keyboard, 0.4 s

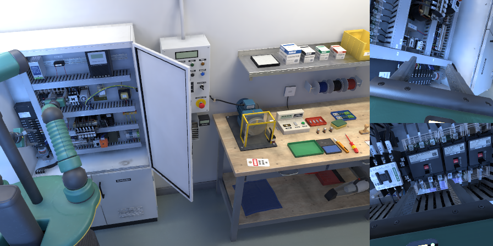R -838 950 1610, -15 0 99, -99 0 -15, 74. L -965 1129 1378, 16 62 77, 9 77 -64, 69. Base. Camera 2259, -2 60 80, 100 3 0

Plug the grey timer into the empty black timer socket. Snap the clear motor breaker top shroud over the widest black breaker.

R> a2 f1 w16 x5
